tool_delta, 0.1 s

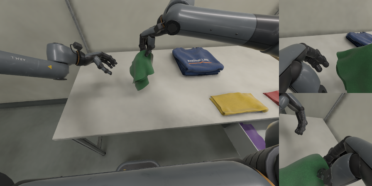R 35 282 464, -4 100 -2, -67 -1 74, 1, tips 23 43 121, 25 62 126, 6 59 126, -13 51 121. L -147 352 445, 73 68 -13, -11 -6 -99, 62, tips 17 -7 124, 27 -86 125, 6 -86 124, -16 -86 121. Base. Head -5 52. Camera 1365, 0 79 61, 100 0 0

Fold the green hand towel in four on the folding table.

R499502499501500489499t501533480i498472487m500485492r500500500 L503499497498501501501t500499500i500500500m500500500r500500500 B500500500
